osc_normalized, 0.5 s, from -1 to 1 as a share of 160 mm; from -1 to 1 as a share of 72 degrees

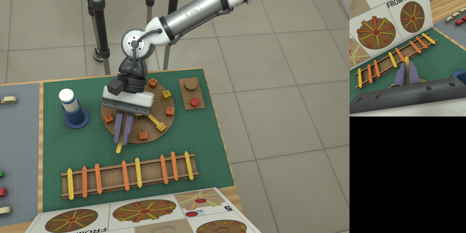R 740 -232 60, 67 -40 -62, -51 -86 0, 9. Camera 980 -267 694, -36 25 -90, 35 93 12

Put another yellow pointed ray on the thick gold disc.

[-0.295, 0.183, -0.087, 0.003, -0.003, -0.174, 0.88]
